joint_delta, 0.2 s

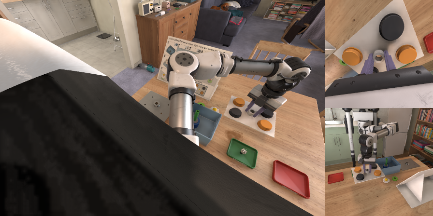R joints -41 104 91 97 -104 -87 -37, 761 -69 138, 0 0 -100, -30 -95 0, 29. Torso joints 554. Base. Camera 230 47 589, 49 39 -78, 62 -78 0

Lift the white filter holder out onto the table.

R537467538476536532492471 B500500500
